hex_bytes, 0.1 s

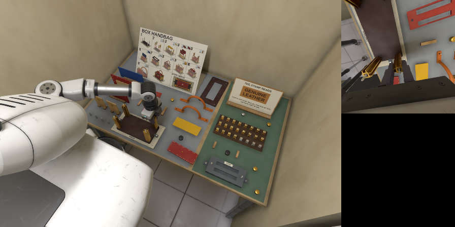R -123 894 548, 0 100 0, 45 0 90, 21. Base. Camera 1007, -4 84 54, 100 4 0

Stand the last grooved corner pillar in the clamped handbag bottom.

800802810800800800FF6800800800
